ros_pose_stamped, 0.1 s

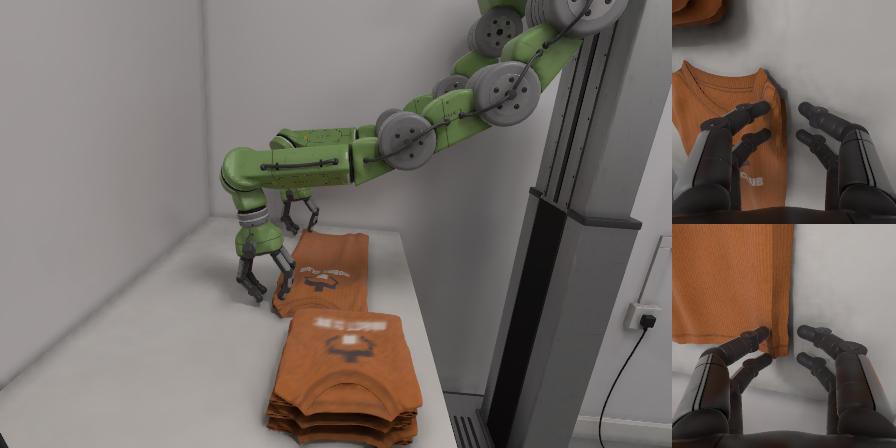R 548 -226 29, -23 0 -97, 97 0 -23, 30, tips 18 -23 147, 18 23 147, -18 23 147, -18 -23 147. L 557 187 30, -23 0 -97, 97 0 -23, 30, tips 19 23 147, 18 -23 147, -18 -23 147, -18 23 147. Base. Camera 406 918 435, 3 -95 -32, -100 -6 7
right_pose: {position: {x: 0.5477, y: -0.2261, z: 0.0285}, orientation: {x: -0.703, y: -0.702, z: 0.081, w: 0.084}}
right_gripper: {position: 0.0300}
right_thumb: {thumb_x: 0.0181, thumb_y: -0.0231, thumb_z: 0.1471}
right_index: {index_x: 0.0184, index_y: 0.0228, index_z: 0.1469}
right_middle: {middle_x: -0.0184, middle_y: 0.0229, middle_z: 0.1471}
right_ring: {ring_x: -0.0184, ring_y: -0.0226, ring_z: 0.1467}
left_pose: {position: {x: 0.5565, y: 0.1867, z: 0.0299}, orientation: {x: -0.702, y: -0.703, z: 0.082, w: 0.082}}
left_gripper: {position: 0.0304}
left_thumb: {thumb_x: 0.0185, thumb_y: 0.0232, thumb_z: 0.1468}
left_index: {index_x: 0.0184, index_y: -0.0232, index_z: 0.1469}
left_middle: {middle_x: -0.0184, middle_y: -0.0232, middle_z: 0.1469}
left_ring: {ring_x: -0.0184, ring_y: 0.0232, ring_z: 0.1468}
base: {forward: 0.0000, left: 0.0000, turn_left: 0.000}

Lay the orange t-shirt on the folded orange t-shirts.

right_pose: {position: {x: 0.5514, y: -0.2262, z: 0.0358}, orientation: {x: -0.705, y: -0.704, z: 0.063, w: 0.066}}
right_gripper: {position: 0.0493}
right_thumb: {thumb_x: 0.0181, thumb_y: -0.0331, thumb_z: 0.1470}
right_index: {index_x: 0.0184, index_y: 0.0328, index_z: 0.1469}
right_middle: {middle_x: -0.0184, middle_y: 0.0329, middle_z: 0.1472}
right_ring: {ring_x: -0.0184, ring_y: -0.0329, ring_z: 0.1466}
left_pose: {position: {x: 0.5595, y: 0.1863, z: 0.0373}, orientation: {x: -0.704, y: -0.705, z: 0.064, w: 0.065}}
left_gripper: {position: 0.0497}
left_thumb: {thumb_x: 0.0185, thumb_y: 0.0330, thumb_z: 0.1467}
left_index: {index_x: 0.0184, index_y: -0.0331, index_z: 0.1468}
left_middle: {middle_x: -0.0184, middle_y: -0.0330, middle_z: 0.1469}
left_ring: {ring_x: -0.0184, ring_y: 0.0331, ring_z: 0.1468}
